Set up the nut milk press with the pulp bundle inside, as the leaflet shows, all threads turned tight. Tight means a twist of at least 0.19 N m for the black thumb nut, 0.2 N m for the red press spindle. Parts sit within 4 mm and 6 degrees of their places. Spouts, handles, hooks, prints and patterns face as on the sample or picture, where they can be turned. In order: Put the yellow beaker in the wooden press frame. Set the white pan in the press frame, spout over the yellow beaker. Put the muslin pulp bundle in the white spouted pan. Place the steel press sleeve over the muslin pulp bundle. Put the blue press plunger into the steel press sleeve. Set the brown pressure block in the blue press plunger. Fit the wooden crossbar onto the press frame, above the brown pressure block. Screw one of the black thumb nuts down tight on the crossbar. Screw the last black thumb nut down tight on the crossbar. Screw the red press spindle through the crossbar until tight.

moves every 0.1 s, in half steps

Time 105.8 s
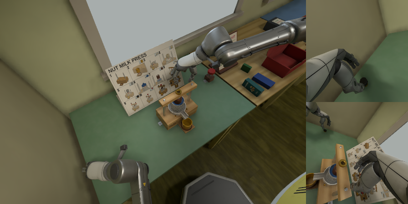C555 R524637378500600500401500510045t514520634i526581636m507581635r489543571e637576376 L421679287476596514597524502059t512487634i526412636m507411636r489457571e490645197

R494500511e487492501
R487500522
R508498522500494500500
R536498512500486500500
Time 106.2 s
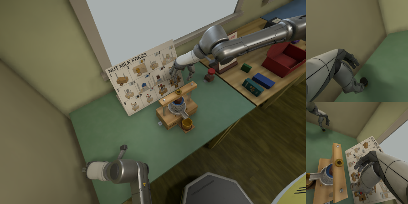C555 R523637381501600500400501509045t514520634i526581636m507581635r489543571e636574377 L421679287476596514597524502059t512487634i526412636m507411636r489457571e490645197

R552498497500484502500
R553498481500484502500
R542498464500484500500
R527498459500486500500
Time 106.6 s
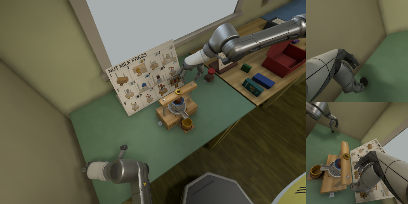C555 R533637378499600500400499497045t514520634i526581636m507581635r489543571e645571376 L422678287476596514597524502059t512487634i526412636m507411636r489457571e490645197

R513500470498490500500
hold
hold
R502498498
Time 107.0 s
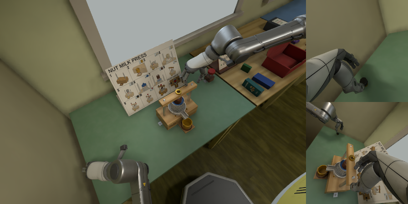C555 R534637375500600500400500493045t514520634i526581636m507581635r489543571e646571376 L421679287476596514597524502059t512487634i526412636m507411636r489457571e490645197

Rt500502500i500496500m500498500
Rt501505500i500493500m500495500
R502500498i500493500m500495500
Rt501505500i500493500m500495500
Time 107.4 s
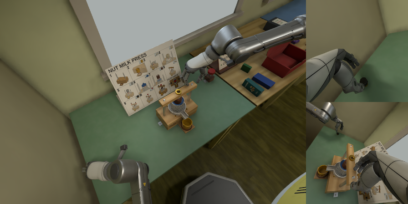C555 R534637375500600500400500493036t514524634i526575636m507577635r489543571e646571376 L421679287476596514597524502059t512487634i526412636m507411636r489457571e490645197

Rt501504500i500493500m500495500
Rt501504500i500493499m500495500
Rt501504500i500493499m500495500
Rt501504500i500494500m500495500
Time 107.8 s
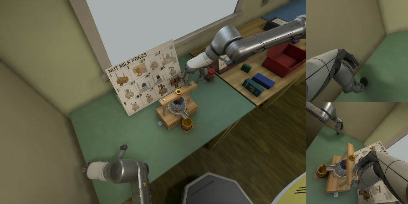C555 R534637375500600499400500493024t515529634i526567635m507571635r489543571e646571376 L421679287476596514597524502059t512487634i526412636m507411636r489457571e490645197

Rt501504500i500495500m500495500
Rt501504500i500495500m500495500
Rt501504500i500494500m500494500
Rt501504500i500495500m500494500
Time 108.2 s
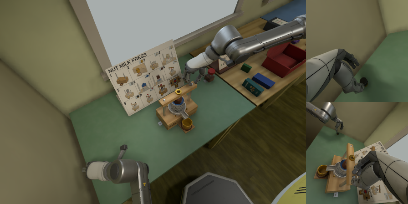C555 R534637375500600499400500493012t516534634i526560636m507564636r489543571e646571376 L421679287476596514597524502059t512487634i526412636m507411636r489457571e490645197

R502498498502504498500t501504500i499495500m500494500
R502498498502518498500t501504500m500494500
R502500498500530500500t501504500m500494500
R502500498500538502500t501504500
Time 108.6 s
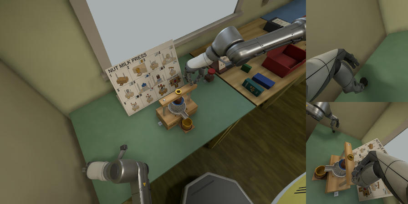C555 R534637375501600500400501504001t517539634i525555636m507557636r489543571e647574376 L421679287476596514597524502059t512487634i526412636m507411636r489457571e490645197

R502498498500540500500t501504500
R502498498500540500500t501504501
R502498498500540500500t501504501
R500500498502540500500t500501499i500499499m500500499
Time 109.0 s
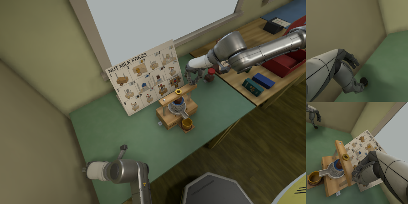C555 R534637375500600499406500533000t517543635i525555636m507555636r489543571e647581374 L421679287476596514597524502059t512487634i526412636m507411636r489457571e490645197

R500498498502538500500t501507497i499496498m500497498r500500499e484524497
R503500497500538500500t502517493i498491497m499493496r500500498
R502498498500540500500t502520493i498491497m499492496r500500497
R502498498502540500500t501510497i499495498m499497498r500500497
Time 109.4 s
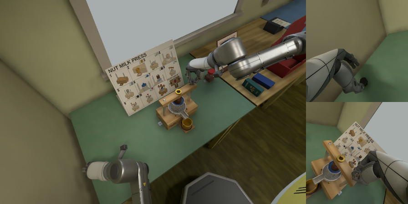C555 R534637375500600499419500559000t518546634i526555636m507553634r489543569e644586373 L421679287476596514597524502059t512487634i526412636m507411636r489457571e490645197

R500498498502538498500t500502499i499498499m500501500r500500497
R500500498500538498500t500502499i499498499m500501500r500500497
R500500498500540500500m500499500r500500497
R503500497500540500500r500501498e466512497
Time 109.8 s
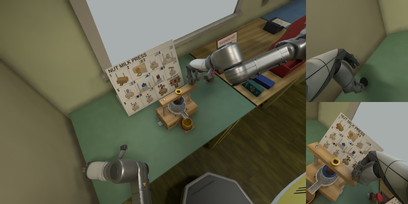C555 R534637375500600499439500580000t518545634i526555636m507554635r489543566e638591372 L421679287476596514597524502059t512487634i526412636m507411636r489457571e490645197

R503498497500538498500
R502498498500538498500
R502498498500536500500
R502500498502524500500r500500501
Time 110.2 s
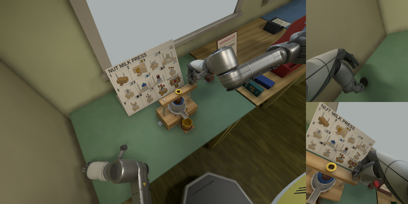C555 R534637375500600499464501593000t518545634i526555636m507553635r489544565e631594371 L421679287476596514597524502059t512487634i526412636m507411636r489457571e490645197

hold
hold
Rt501510497i499494498m500496498
Rt502517493i498491496m499493496
R502496498t500508497i499499499m500501499r500500502
